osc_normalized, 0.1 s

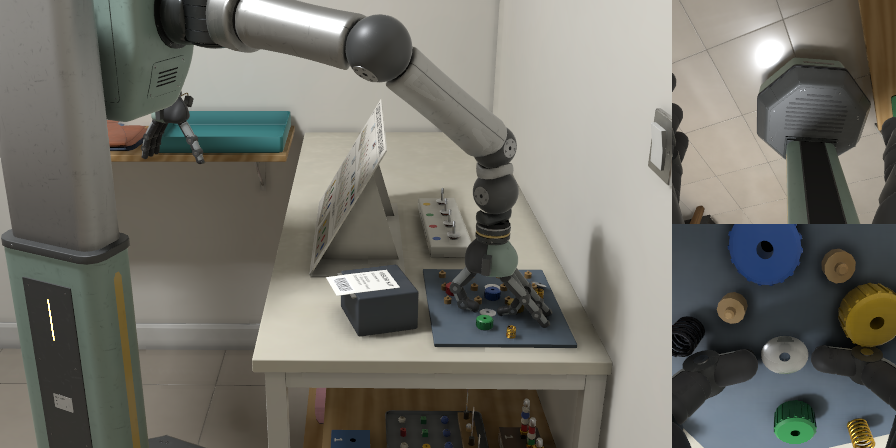R 156 -726 8, 0 0 -100, 11 -99 0, 31, tips 0 -25 128, 23 101 130, 0 24 130, -23 102 129. L 453 171 112, 0 0 -100, 0 -100 0, 126, tips 0 76 145, 23 -74 147, 0 -74 147, -23 -74 147. Base. Camera -1171 -1075 721, 83 41 -37, 44 -90 -1

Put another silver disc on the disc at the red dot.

[0.000, 0.000, 0.000, 0.000, 0.000, 0.000, 0.56, 0.000, 0.020, 0.003, 0.000, 0.000, 0.000, 0.000, -0.017, 0.003, 0.000, 0.000, 0.000, 0.000, 0.000, 0.000, 0.000, 0.000, 0.000, -1.00, 0.000, 0.000, 0.000, 0.000, 0.000, 0.000, 0.000, 0.000, 0.000, 0.000, 0.000, 0.000, 0.000, 0.000, 0.000]
